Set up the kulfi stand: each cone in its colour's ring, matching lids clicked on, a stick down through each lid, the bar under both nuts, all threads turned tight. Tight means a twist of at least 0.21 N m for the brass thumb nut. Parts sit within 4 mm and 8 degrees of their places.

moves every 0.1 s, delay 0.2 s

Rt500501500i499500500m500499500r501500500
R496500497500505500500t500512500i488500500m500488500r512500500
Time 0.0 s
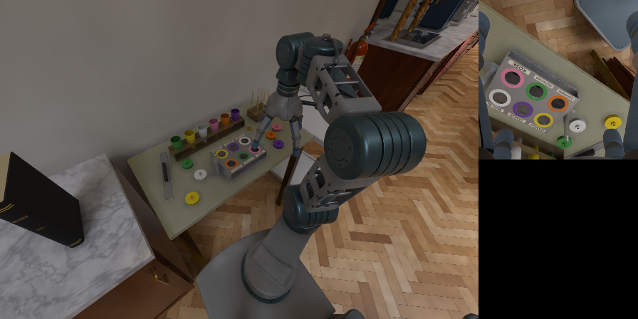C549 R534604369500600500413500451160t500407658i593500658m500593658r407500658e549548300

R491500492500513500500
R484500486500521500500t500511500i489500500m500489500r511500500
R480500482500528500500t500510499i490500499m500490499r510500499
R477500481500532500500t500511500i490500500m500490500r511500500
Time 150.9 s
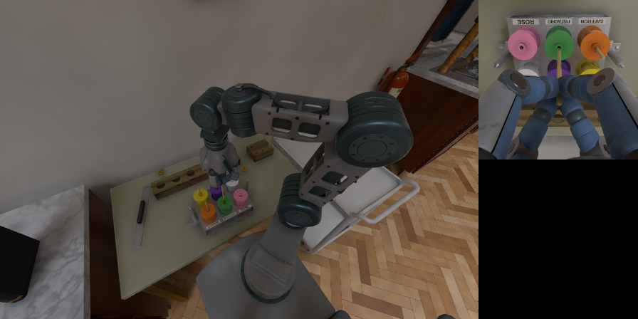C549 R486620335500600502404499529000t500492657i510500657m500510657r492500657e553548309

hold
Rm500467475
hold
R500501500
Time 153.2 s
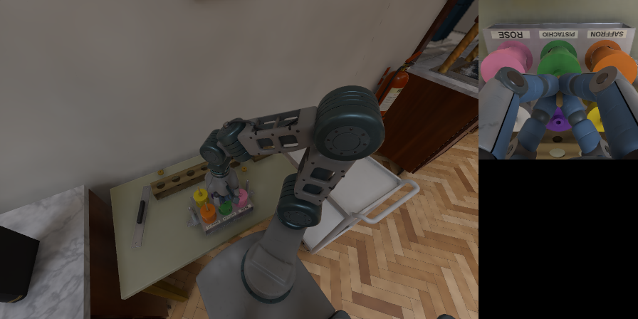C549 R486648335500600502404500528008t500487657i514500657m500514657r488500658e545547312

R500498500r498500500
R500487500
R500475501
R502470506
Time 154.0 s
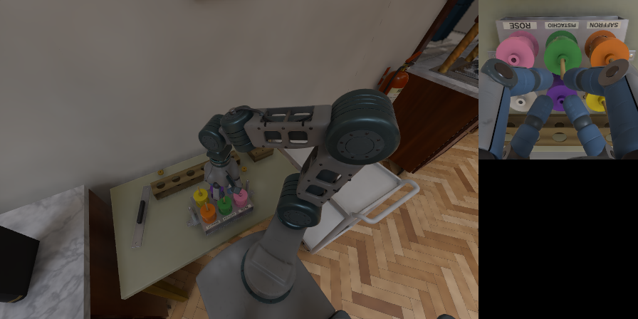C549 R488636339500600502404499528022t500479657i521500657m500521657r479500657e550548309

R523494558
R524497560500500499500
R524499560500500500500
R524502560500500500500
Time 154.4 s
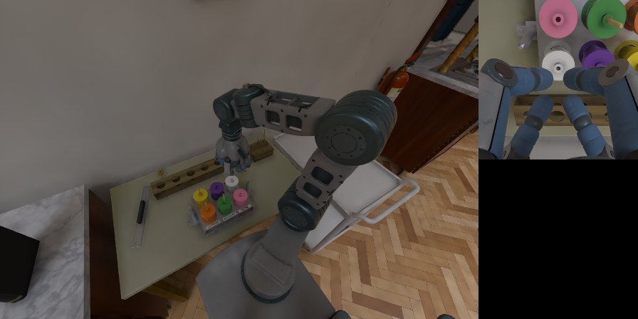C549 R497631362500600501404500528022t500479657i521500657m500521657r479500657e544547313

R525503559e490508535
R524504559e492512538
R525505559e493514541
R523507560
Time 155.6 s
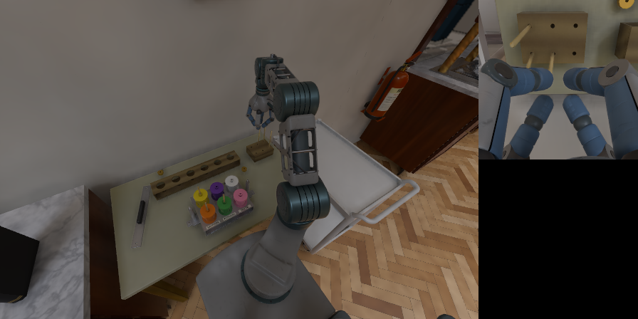C549 R525638429500600499404500528022t500479657i521500657m500521657r479500657e536566359

hold
R501508500
R502516499
R502520499
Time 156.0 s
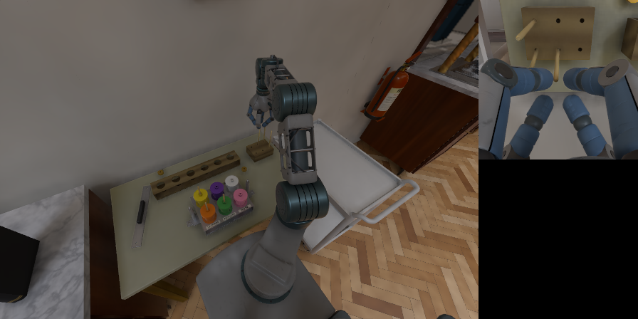C549 R525639430500600500404500528022t500479657i521500657m500521657r479500657e536567359

R500520500
R500513500
R500505500
R500500500500500500500
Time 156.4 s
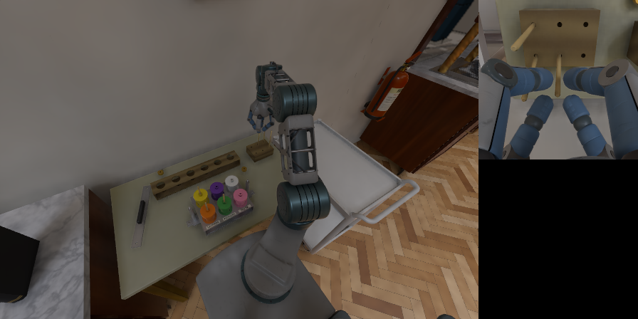C549 R526647430500600500404500528022t500479657i521500657m500521657r479500657e536568360

hold
R500500500t500504500i495500500m500496500r505500500
hold
R500501500m500496500r505500500
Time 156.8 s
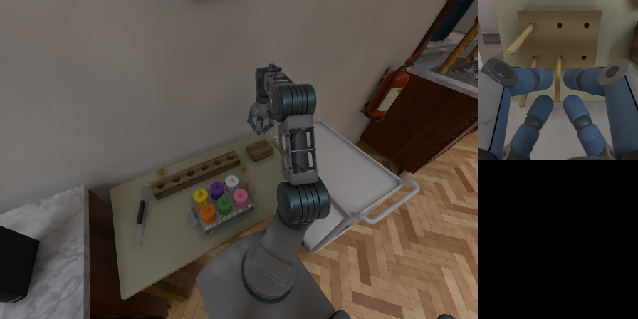C549 R526648430500600500404500528022t500480657i520500657m500521657r479500657e536568360

Rt500504500i495500500m500495500r505500500
R500501500t500504500i495500500r505500500
Ri495500500m500495500r505500500
Rt500504500i495500500m500495500r505500500
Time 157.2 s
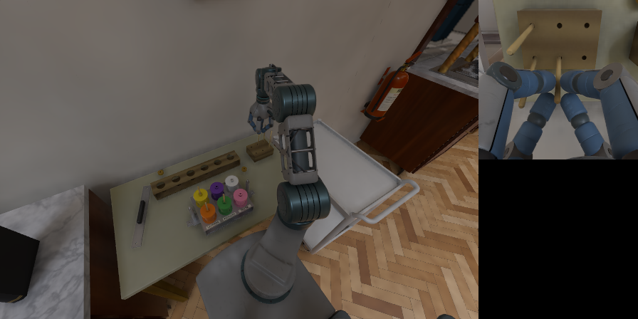C549 R526648430500600500404500528012t500485657i515500657m500515657r485500657e536568360

Rt500504500i495500500m500495500r505500500
Rt500504501i494500500m500495500r506500500
R500498500t500505500i499500499m500493499r501500499
R500487500t500505497i491500494m500492495r509500494
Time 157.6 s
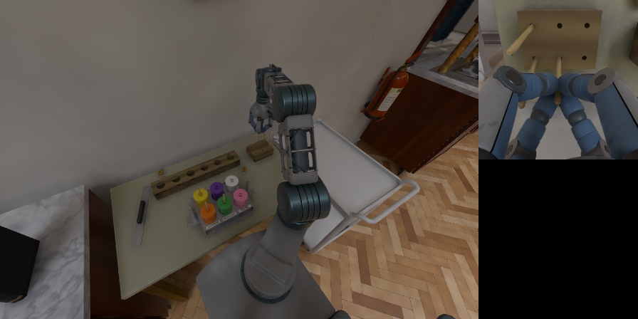C549 R526648430500600500404500528004t500488658i511500658m500512658r489500659e536568360

R500475500t500513491i477500485m500479486r523500485
R499466499t500520485i467500475m500468475r534500475
R498464497t500521485i466500474m500467474r535500474
R492468488m500468475r534500474
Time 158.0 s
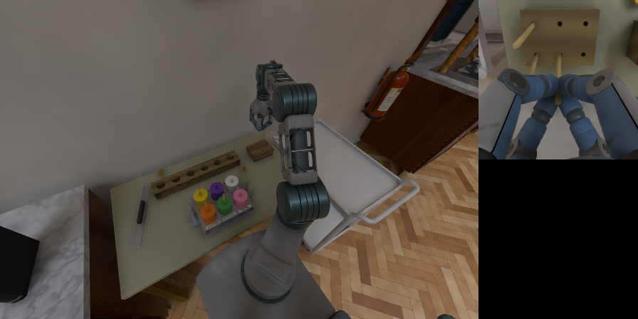C549 R526641430500600500404500528000t500490657i510500657m500509657r490500657e536566359

R485473476e499485478
R476477462e500481468
R472480453
R469483449
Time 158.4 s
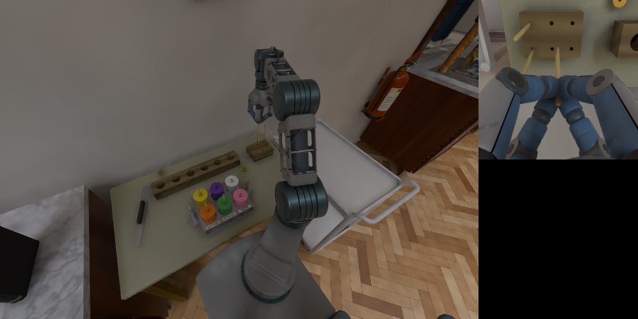C549 R521628423500600501404500528000t500491656i509500657m500509657r491500657e536559349

R467486448
R468489448500500501500
R468491447
R467492446
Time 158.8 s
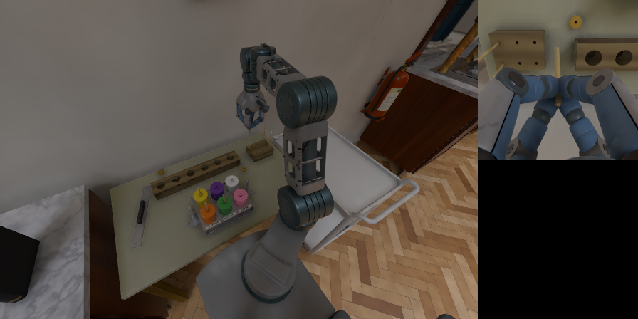C549 R508621401500600501404500528000t500491656i509500657m500509657r491500657e536551331

R466493447
R467494447
R467495447
R468497449
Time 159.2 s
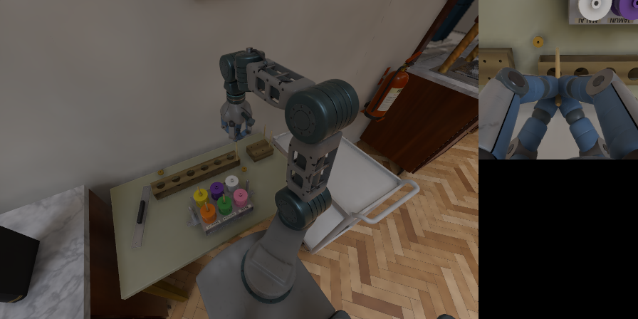C549 R494617378499600502404499528000t500491656i509500657m500509657r491500657e538547318

R469499452
R475502461499500501500
R483504472
R491503485
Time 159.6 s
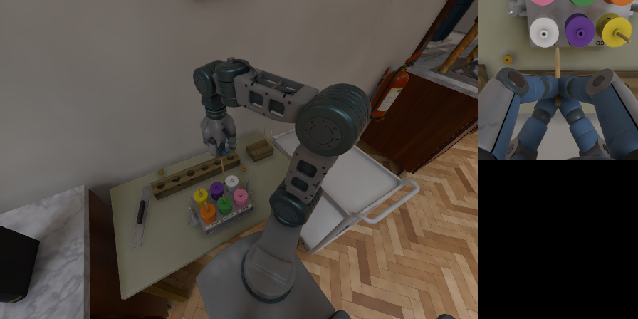C549 R481616357499600502404499528000t500491656i509500657m500509657r491500657e541547314

hold
R499501500
hold
hold
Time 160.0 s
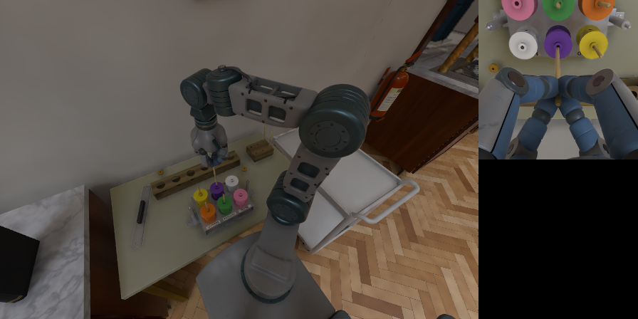C549 R478617351499600501404498528000t500491656i509500657m500509657r491500657e541547314

R499503501
R499506502
R500507501
R500507500500500501500
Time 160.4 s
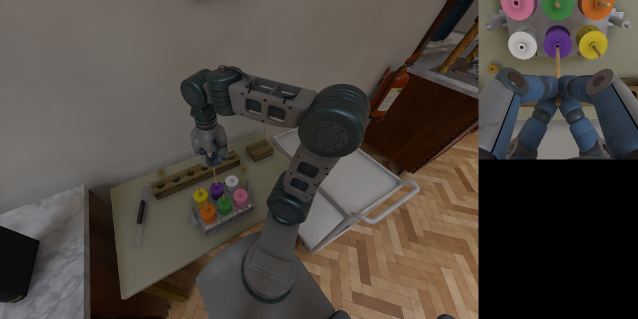C549 R477618351498600501404498528000t500491656i509500657m500509657r491500657e540547314

R500506500
R500506500
hold
R500501500
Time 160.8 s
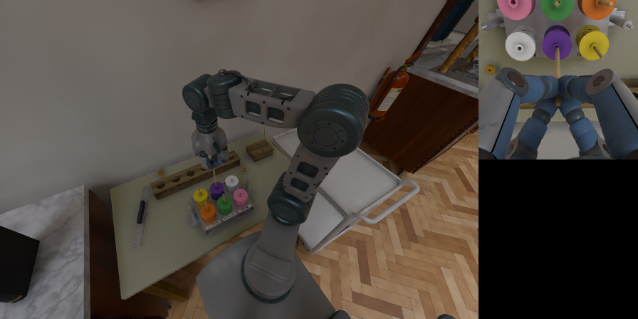C549 R477621352498600501404498528000t500491656i509500657m500509657r491500657e540547314

hold
hold
R500510500
R500521500
R500534500
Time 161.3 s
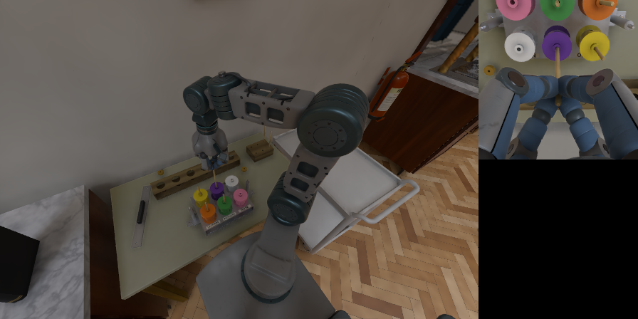C549 R477622352498600501404497528000t500491656i509500657m500509657r491500657e540547314

R500542500
R500543499
R500538499
R500526499
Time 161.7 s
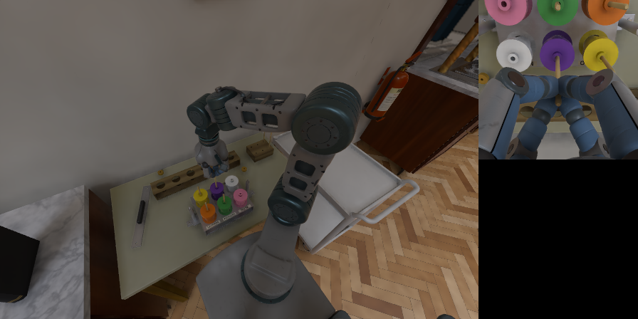C549 R477638352498600501404498528000t500491656i509500657m500509657r491500657e536547317

R501515500
R501506500
hold
Rt500519487i467499475m500468475r534499474
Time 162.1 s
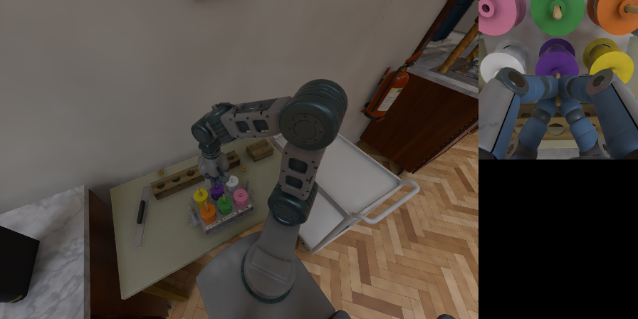C549 R477648351498600501404498528000t500491656i509500657m500509657r491500657e533547318

hold
Rt500515491i474499482m500474482r527499482
R500501500t500505497i491500495m500491495r510500495
R500502500t500499500i501500500m500501500r499500500
R500502500t500497500i503500500m500503500r497500500
Rt500495500i505500500m500505500r495500500
Rt500490500i510500499m500510499r489500499
Rt500491501m500510500
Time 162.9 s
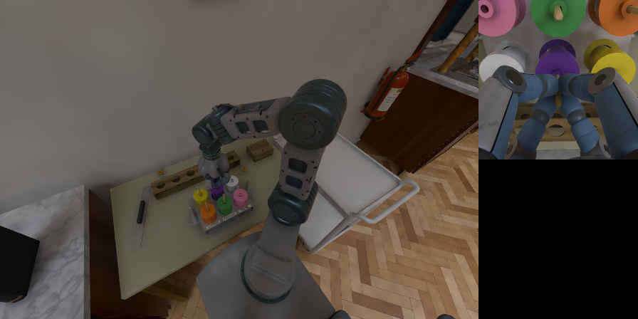C549 R477648351498600501404497528006t500487656i512500657m500512657r488500658e533547318

Rt500495501i506500500m500506500r494500500
R500498500
R500486500
R501474501
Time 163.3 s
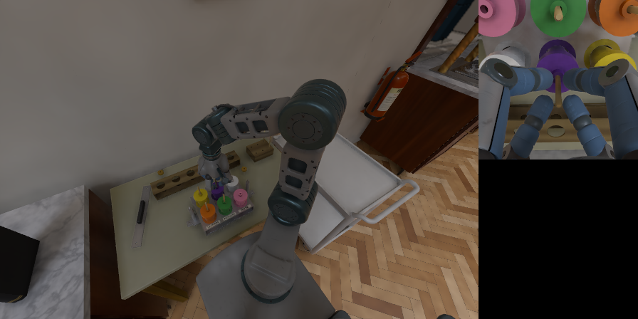C549 R478648351498600501404497528022t500479657i520500657m500521657r479500657e533547318

R505470506
R511473513
R523479527
R534485540500500499500
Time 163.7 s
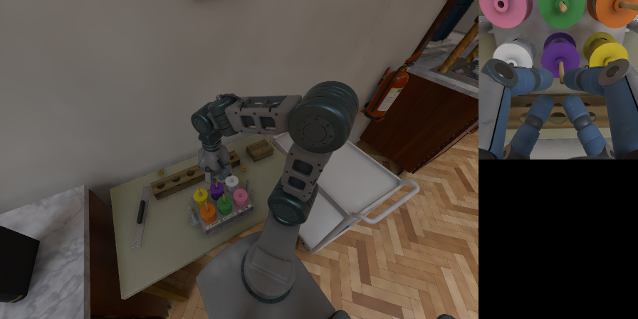C549 R480637354497600501404497528022t500480657i521500657m500521657r479500658e538547316

R541491547e505502508
R543496550500500499500
R545499550500500499500
R543501551
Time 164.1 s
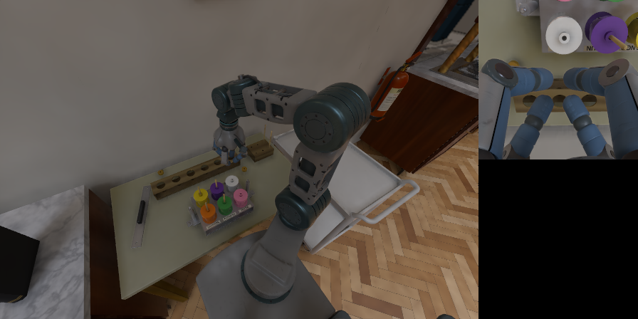C549 R496632373498600501404498528022t500480657i521500657m500521657r479500658e540548318

R543503552
R545504551
R544505551500500499500
R543506551
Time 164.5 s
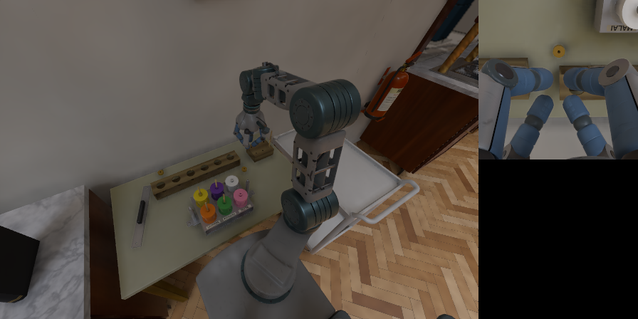C549 R515633395498600500404499528022t500480657i521500657m500521657r479500658e540551330

R542509550501500499500
R539510547
R531511539
R522511528501500499500e506518523
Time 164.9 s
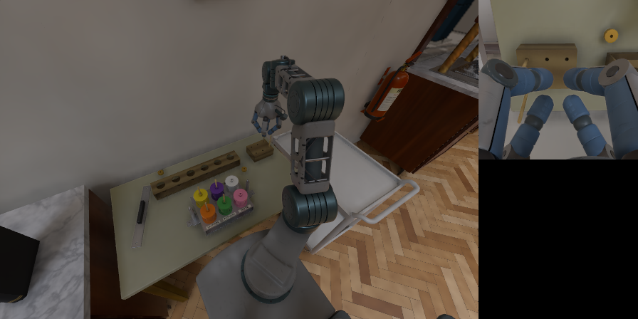C549 R534636416499600499404499528022t500480657i521500657m500521657r479500658e543558346

R511507515
hold
hold
hold
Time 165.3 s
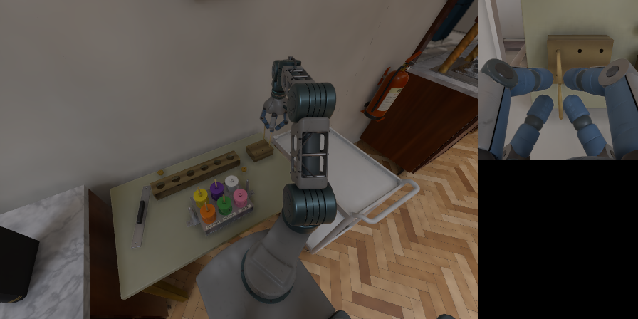C549 R540639424500600499404500528022t500480657i521500657m500521657r479500658e545563353

hold
hold
R499508500
R498516500
R499521500
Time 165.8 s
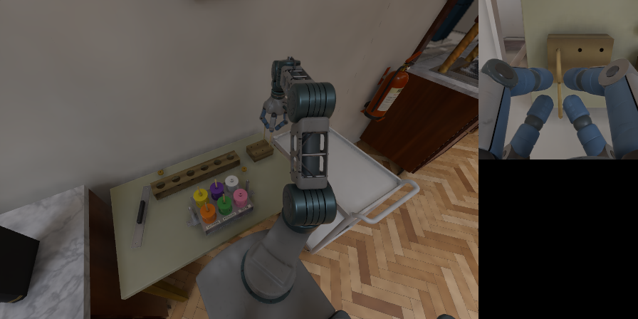C549 R540639424500600500404500528022t500480657i521500657m500521657r479500658e544563353

R500520499
R500513499
hold
hold
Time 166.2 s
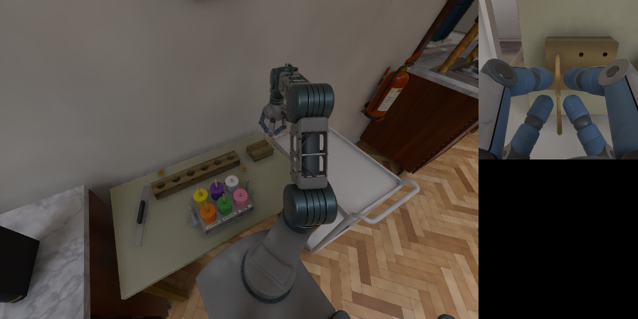C549 R540647424500600500404500528022t500480657i521500657m500521657r479500658e544565354

hold
R500501500t500504500i495500500m500496500r505500500
hold
R500501500t500504500m500495500r505500500
Rt500504500i495500500m500495500r505500500
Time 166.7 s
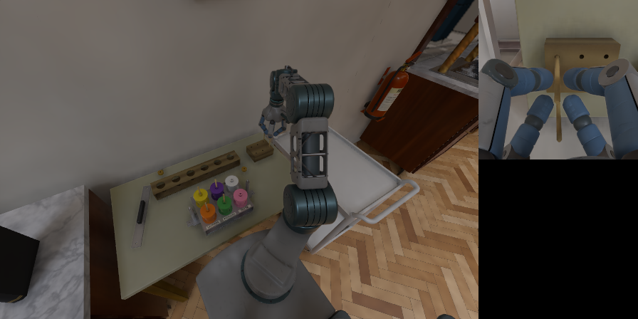C549 R540648424500600500404500528019t500481657i519500657m500519657r481500658e544565354

Rt500504500i495500500m500495500r505500500
Rt500504500i495500500m500495500r505500500
Rt500505500i495500500m500495500r505500500
Rt500505500i495500500m500495500r506500500
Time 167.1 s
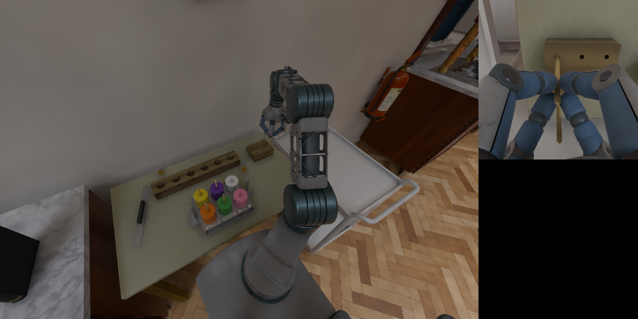C549 R540648424500600500404500528008t500486657i513500657m500514657r487500658e544565354

R500498500t500505500i494500500m500494500r506500500
R500487500t500504498i493500497m500493497r507500496
R500475500t500512492i480500487m500480487r520500486
R500467500t500520486i469500476m500469477r532500476
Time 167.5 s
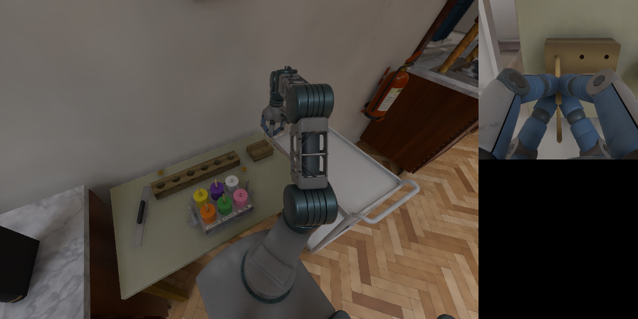C549 R540648424500600500404500528003t500489659i511500659m500511659r489500659e544564354

R499464498t500522484i466500473m500467473r534500473
R494467488i467500474m500468474
R488472475t500521486
R482476461m500468475
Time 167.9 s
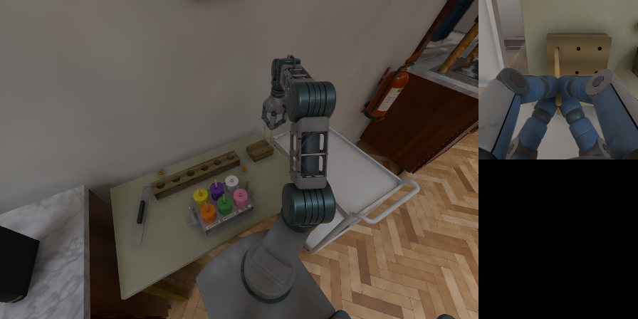C549 R539633423500600500404500528000t500491656i509500657m500509657r491500657e543560350

R477479453r533500475
R475482448500500501500
R474484446
R474486445
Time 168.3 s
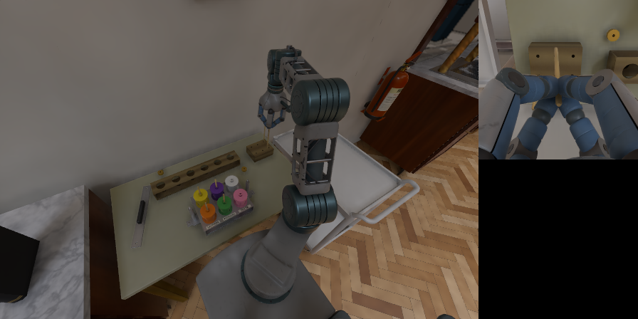C549 R531623406500600501404500528000t500491656i509500657m500509657r491500657e543551331

R474488445
R474490444e514496460
R474492444499500501500
R474493444
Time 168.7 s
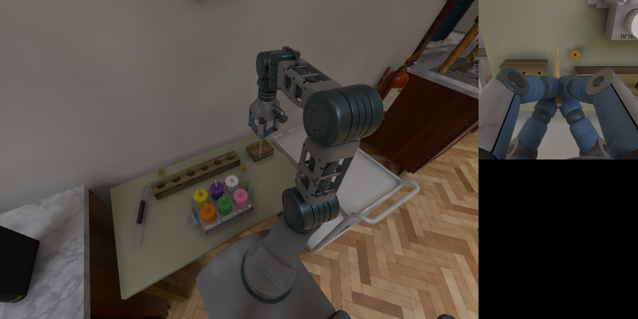C549 R520618382500600502404499528000t500491656i509500657m500509657r491500657e547547312

R472495445
R474498447
R477501451499500501500
R482505462
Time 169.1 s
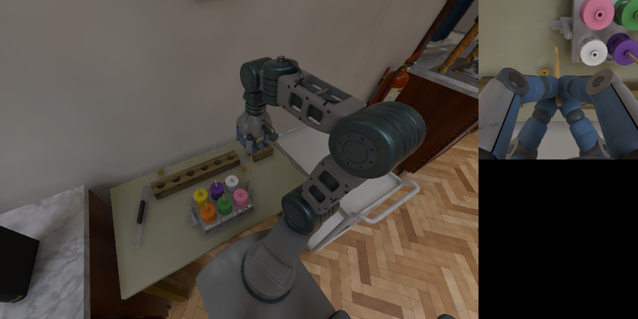C549 R509615358499600502404498528000t500491656i509500657m500509657r491500657e556549300

R487509474
R493507487t500520487r533500474
hold
hold
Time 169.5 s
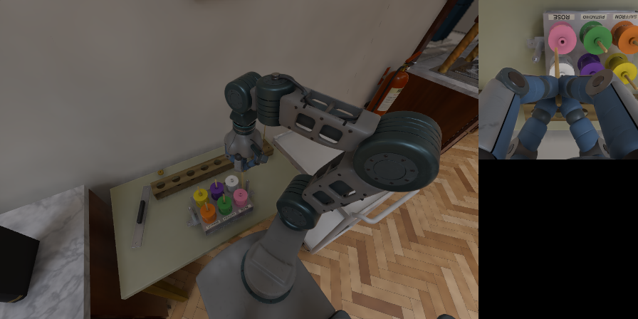C549 R502617344498600502404498528000t500491656i509500657m500509657r491500657e561551300

R500500500500500500500
hold
hold
R499503499500500501500
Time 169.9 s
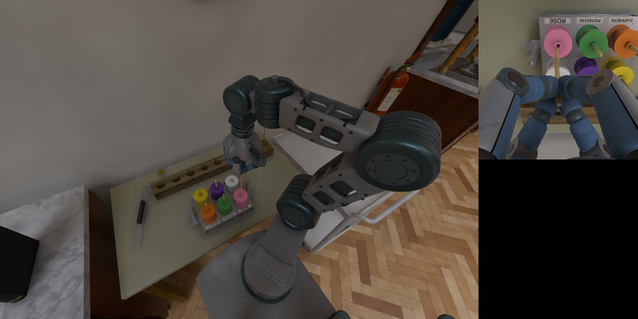C549 R502617343498600502404498528000t500491656i509500657m500509657r491500657e561551300

R499506498500500502500
R500507498
R500506499
R499506500
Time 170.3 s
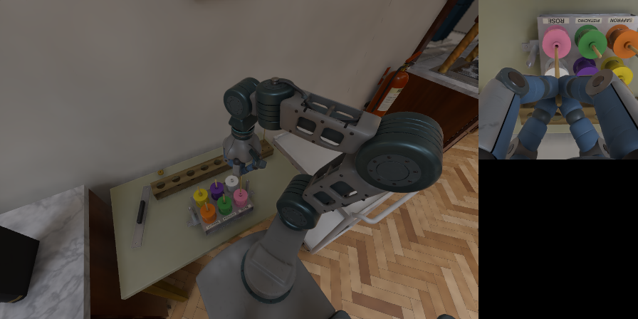C549 R502619343497600502404496528000t500491656i509500657m500509657r491500657e562551299

R500506500
hold
hold
hold
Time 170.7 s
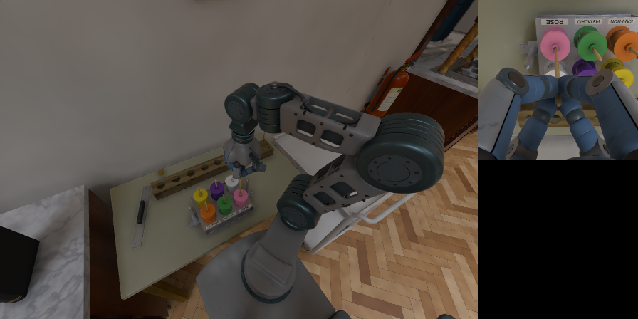C549 R502622343497600502404496528000t500491656i509500657m500509657r491500657e562551299

R500510501
R500522501
R500534500t500519488i467500473
R500542500
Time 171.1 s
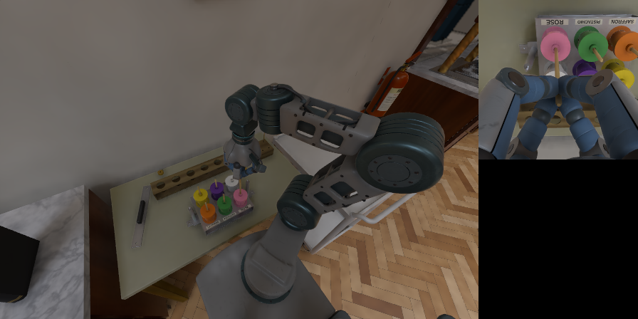C549 R502625343497600502404496528000t500491656i509500657m500509657r491500657e561550299

R500543500e490494509
R500538500e488493510
R501526500e490495507
R500515500e494497504
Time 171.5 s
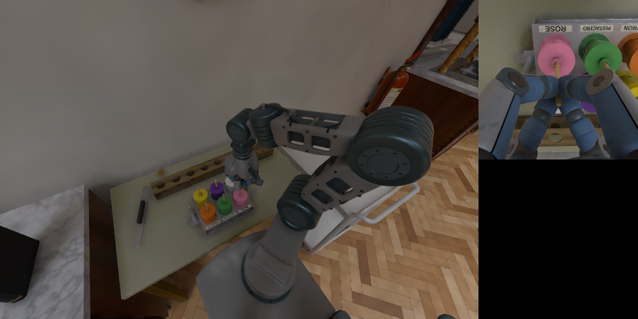C549 R502642343497600501404497528000t500491656i509500657m500509657r491500657e556548303

hold
R500501500
R500500500
hold
